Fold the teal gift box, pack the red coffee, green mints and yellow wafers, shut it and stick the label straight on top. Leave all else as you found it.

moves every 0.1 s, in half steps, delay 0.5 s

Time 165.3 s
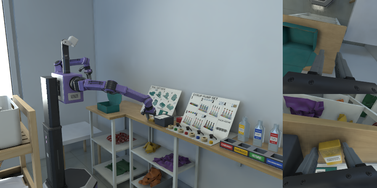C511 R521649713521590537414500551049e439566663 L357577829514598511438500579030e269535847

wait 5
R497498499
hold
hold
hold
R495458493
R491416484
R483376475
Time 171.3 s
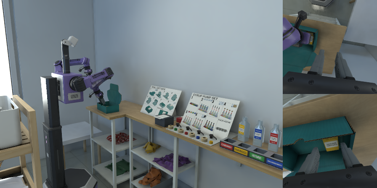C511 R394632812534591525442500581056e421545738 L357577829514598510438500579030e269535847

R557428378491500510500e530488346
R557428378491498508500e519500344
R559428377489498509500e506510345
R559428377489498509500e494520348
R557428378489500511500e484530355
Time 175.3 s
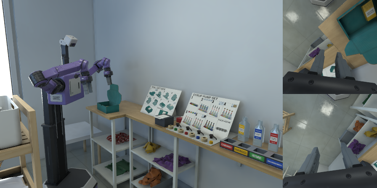C511 R393577647517598495527500596056e320542594 L423577758517599495526500597030e389534836

B500500447
B500500454
L501500502 B500500461
R503500501 B500500468
R503500501500498500500 B500500475
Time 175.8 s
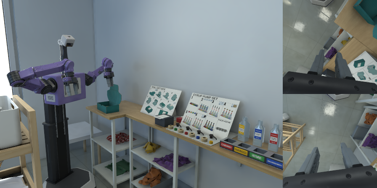C511 R370577630515598491551500586056e287542598 L428577730515599491550500587030e414534816

B500500483
R503500501 L501500502 B500500491
B504500496
R501500502 B514500497
B530500495
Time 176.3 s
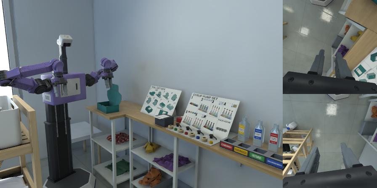C511 R355577624514598489563500577056e269542604 L427577713513599489563500578030e425534801

B544500492
B552500490
B553500489
L500500500 B548500490
B537500492
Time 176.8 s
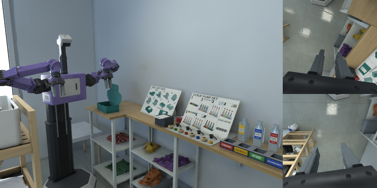C511 R354576621514598488565500576056e271542601 L428576709514598488565500576030e432535795

B522500495
B509500498
B506500501
B511500502
B518500503
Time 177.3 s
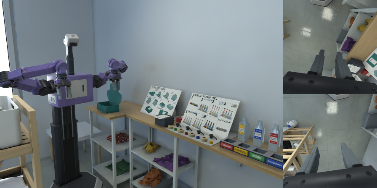C511 R371577602513599489567500574056e284542588 L448577688512599489567500574030e450535778

B525500503
B532500503
B539500502
B544500503
B549500503
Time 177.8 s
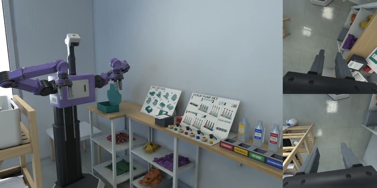C511 R375576598513598488568500574056e291542582 L453576683513598488568500574030e458535770

B554500504
B559500504
B563500505
B566500505
B568500506
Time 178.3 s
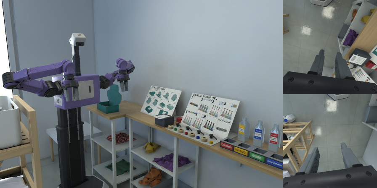C511 R392577584513598488567500574056e309542567 L468577670513598488567500574030e474535757

B570500506
B572501506
B573501505
R502500499 B574500504
B573500503
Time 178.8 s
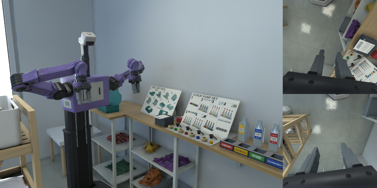C511 R416577565513598489566500575056e330542548 L491577652513598488566500575030e493535741

B572500506
B570501506
B567500505
B564500504
B561500504
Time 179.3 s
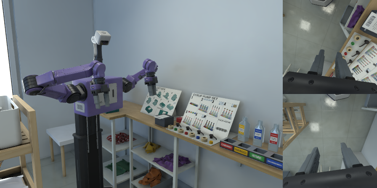C511 R448577540513598489564500576056e363542522 L522577629513598489564500577030e521535718

B556500505
B551500504
B547500504
B542500503
B535500503
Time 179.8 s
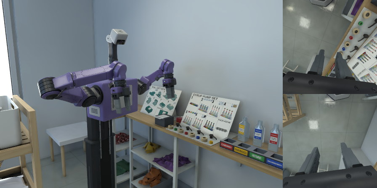C511 R482577515513598489563500578056e399542493 L554577605513599489563500578030e554535692

B529500503
B523500502
B516500501
B509500500
B503500501
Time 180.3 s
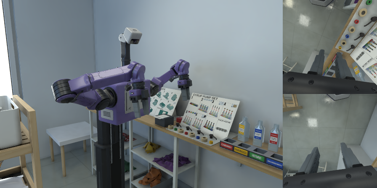C511 R502577501514599489562500578056e417542480 L573577591513599489562500579030e569535680

B500500505
B499500513
B500500522
B500500530
R504500500 L503500501500498500500 B500500536
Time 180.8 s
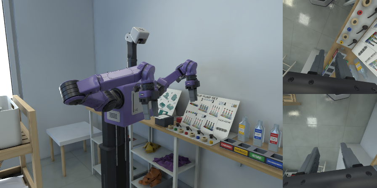C511 R511577494514599490561500579056e427542473 L582577585513599489561500579030e578535674

L501500502 B500500543
B500500550
L499500503 B500500557
R501500502 B500500563
B500500568
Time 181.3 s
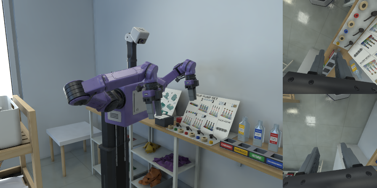C511 R517577497515598490557500582056e434542470 L582577592514598490556500583030e573535681

L501500502 B500500572
B500500575
B500500578
B500500581
B500500583
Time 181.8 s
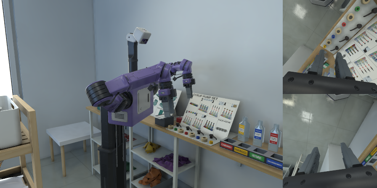C511 R536577507516598493539500592056e460542465 L581577614516598493538500592030e554535699

R501500502 B500500584
B500500584
B500500583
B500500582
B500500580
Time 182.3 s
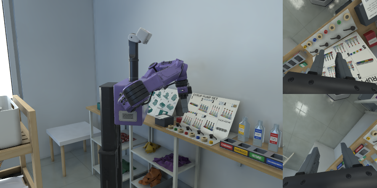C511 R561577532517598499509500600056e506542469 L570577647517598499508500600030e514535720

B500500577
B500500573
B500500569
B500500564
R499500498 B500500558
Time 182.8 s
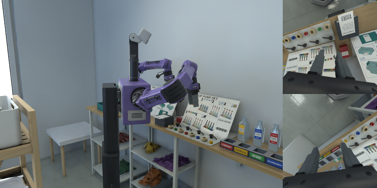C511 R576577559517598503480500598056e537542481 L552577672517598503479500598030e483535727

B500500552
B500500546
R501500497 B500500539
B500500531
L502500499 B500500524
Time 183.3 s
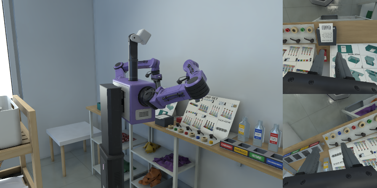C511 R582577588515598508455500589056e566542502 L529577690515598508454500589030e447535725

B500500516
R501500497 L503500497 B500500508
hold
hold
hold
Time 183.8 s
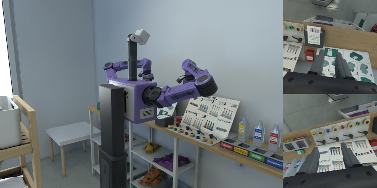C511 R582577607514598510440500580056e581542520 L513577699514598510439500580030e425535718

hold
R507502497500504500505 L507506501500500500540
R544520481500524500500 L542530502503500497540
R589540464500548500500 L581560502507500491522
R619554452499562498500 L612580503511500489500
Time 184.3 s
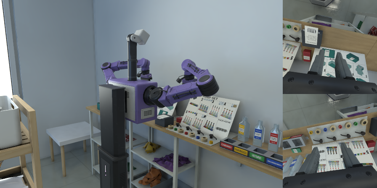C511 R582577609514598511438500579056e582542522 L511577699514598511438500578030e424534717

R630558447499568498500 L623586502510500487500e606486514
R629558445499568498500 L623586502510500487500e611496512
R624558445499570498500 L618586502509500485500
R623556446498570496500 L616586503510500483500
R623556446498568496500 L618586502510500483500
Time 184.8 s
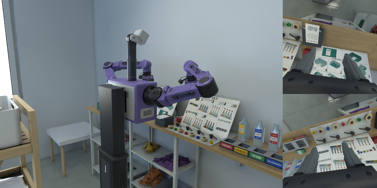C511 R589580606515598509450500586061e582545519 L517582700516598512437500578071e429532718

R623560448500568496500 L620586501511502485500e614532493
R622564449500566496500 L621586503509502485500
R619568452500566496500e521502530 L619586504509500485500
R614574456498564496500e525500539 L610582503509500485500
R609580460498562496500e530500550 L576556500
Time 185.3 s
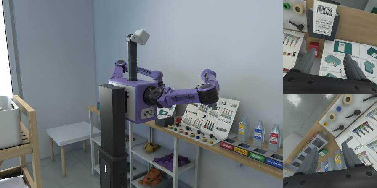C511 R620594593518598498507501600061e582553516 L547603700525595521437499577073e461531719

R606586464500560496500e535502561
R601594466500558496500e537510571 L509504501
R590592471500554496500e535518577
R562564482500536496500 L498500501501500497500
hold
